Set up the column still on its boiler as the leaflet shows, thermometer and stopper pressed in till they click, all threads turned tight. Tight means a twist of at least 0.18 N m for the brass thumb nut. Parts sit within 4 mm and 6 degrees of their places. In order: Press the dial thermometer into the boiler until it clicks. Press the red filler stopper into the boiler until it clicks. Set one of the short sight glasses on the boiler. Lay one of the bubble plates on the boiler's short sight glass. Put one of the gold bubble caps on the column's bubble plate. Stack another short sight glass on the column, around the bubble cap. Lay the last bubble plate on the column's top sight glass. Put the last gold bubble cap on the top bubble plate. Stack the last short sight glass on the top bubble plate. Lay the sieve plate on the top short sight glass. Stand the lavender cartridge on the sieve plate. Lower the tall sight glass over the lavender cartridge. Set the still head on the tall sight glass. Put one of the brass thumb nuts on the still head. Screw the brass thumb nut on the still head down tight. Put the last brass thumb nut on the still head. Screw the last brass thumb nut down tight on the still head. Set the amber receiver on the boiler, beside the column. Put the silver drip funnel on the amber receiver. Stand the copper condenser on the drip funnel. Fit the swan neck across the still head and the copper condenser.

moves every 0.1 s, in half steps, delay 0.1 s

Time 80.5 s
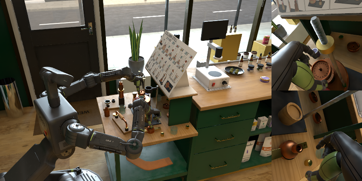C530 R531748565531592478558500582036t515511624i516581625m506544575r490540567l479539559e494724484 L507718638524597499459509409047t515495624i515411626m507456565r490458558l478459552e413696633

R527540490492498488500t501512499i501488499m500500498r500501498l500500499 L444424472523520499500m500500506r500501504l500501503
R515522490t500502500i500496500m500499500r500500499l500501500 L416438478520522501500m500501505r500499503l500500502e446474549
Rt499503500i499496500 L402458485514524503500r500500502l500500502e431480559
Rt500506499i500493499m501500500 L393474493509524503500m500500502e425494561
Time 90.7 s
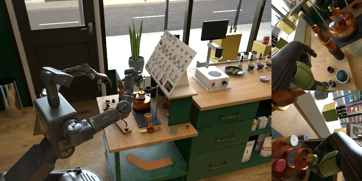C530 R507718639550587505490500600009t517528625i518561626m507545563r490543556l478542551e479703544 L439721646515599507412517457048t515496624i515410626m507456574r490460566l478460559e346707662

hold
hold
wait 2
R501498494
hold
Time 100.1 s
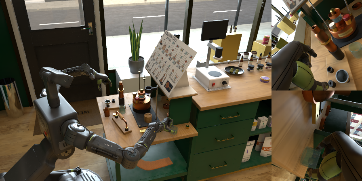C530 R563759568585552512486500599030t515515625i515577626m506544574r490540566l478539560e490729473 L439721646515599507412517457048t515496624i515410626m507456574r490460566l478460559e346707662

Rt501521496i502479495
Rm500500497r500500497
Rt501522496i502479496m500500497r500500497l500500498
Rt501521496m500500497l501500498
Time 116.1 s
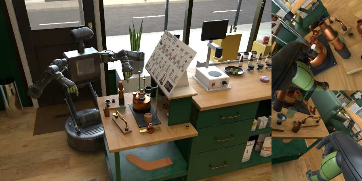C530 R382721622516598492588483457040t515509624i515585625m506543574r490540566l478540560e301731647 L479721676505599484468517593048t515496624i515410626m507456574r490460566l478460559e506707766

hold
hold
hold
hold
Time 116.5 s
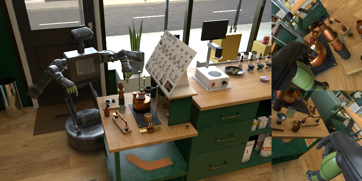C530 R381721621516598493588483457040t515509624i515585625m506543574r490540566l478540560e301731647 L478721676505599484468517593048t515496624i515410626m507456574r490460566l478460559e506707766

hold
hold
hold
Re500500500 Le500518488
Le496538476
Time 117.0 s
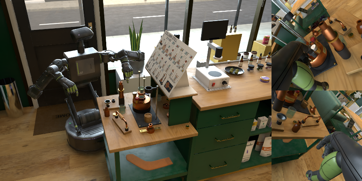C530 R382721621516598492588483457040t515509624i515585625m506543574r490540566l478540560e301731647 L478721676505599484468517593048t515496624i515410626m507456574r490460566l478460559e506707766

Le495550470
Le493548471
Le490552466
Le486554459
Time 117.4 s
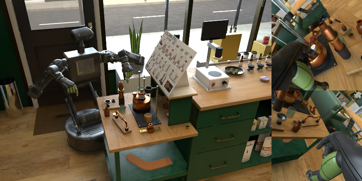C530 R382721621516598492588483457040t515509624i515585625m506543574r490540566l478540560e301731647 L478721676505599484468517593048t515496624i515410626m507456574r490460566l478460559e504719759

L500498500e482556457
Le478554455
Le474554453
L499498503e469554449
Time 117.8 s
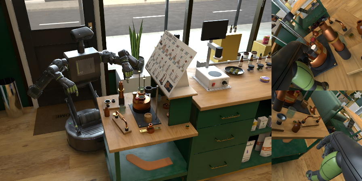C530 R382721621516598492588483457040t515509624i515585625m506543574r490540566l478540560e301731647 L478721676505599484468517593048t515496624i515410626m507456574r490460566l478460559e500731750

Le474538460
hold
hold
hold
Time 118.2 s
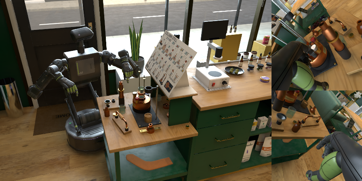C530 R382721621516598493588483457040t515509624i515585625m506543574r490540566l478540560e301731647 L478721676505599484468516593048t515496624i515410626m507456574r490460566l478460559e496736745

L521508503499496491500t500501500i500499500e512490530
L547520503499492479500e526478562
L569532503501490473500e528480577
L578538502502490470500
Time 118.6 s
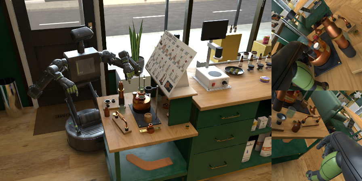C530 R382721621516598493588483457040t515509624i515585625m506543574r490540566l478540560e301731647 L485724676515598485466520592049t515497624i515409626m507456574r490460566l478460559e500733755

L584540498503490467500
L585538495504492466500
L585538488507492467500
L587536479509492466500
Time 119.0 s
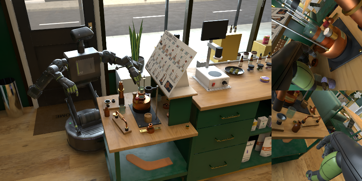C530 R382721621516598492588483457040t515509624i515585625m506543574r490540566l478540560e301731647 L505733675539592490465525590049t515497624i515409626m507456574r490460566l478460559e501734763

L584530467510492467500
L581526459511494466500t500501500
L573522455514496467500
L564520456517498467500
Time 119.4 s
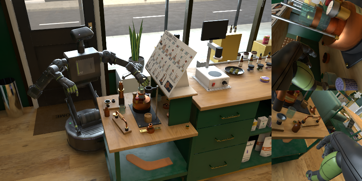C530 R382721621516598492588483457040t515509624i515585625m506543574r490540566l478540560e301731647 L524739668560580500467525591050t515497624i515409626m507456574r490460566l478460559e500735758

L559516459518502469500
L559512466516506470500
L561512472516510473500
L562514474515512479500
